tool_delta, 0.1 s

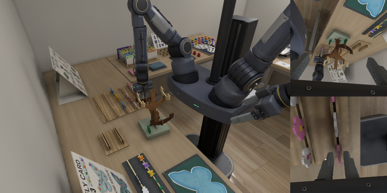R -37 691 945, 0 100 0, 87 0 49, 18. L 310 417 486, -52 73 44, -64 0 -77, 110. Base. Camera 731, -2 58 81, 100 4 0

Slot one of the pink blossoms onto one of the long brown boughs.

R501500503500500500500 L500500500 B500500500
